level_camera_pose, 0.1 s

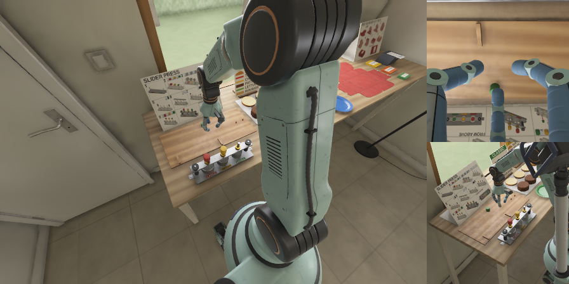R -10 523 472, 1 100 -1, -100 1 4, 41, tips 0 -29 147, 25 14 146, -25 14 146. Base. Head -30 55. Camera 670, 0 82 58, 100 0 0
R497631368501600499400501504041t500500500i500500500m500500500 B500500500 E500500

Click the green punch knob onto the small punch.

R492633380501600499400501504042t500501499
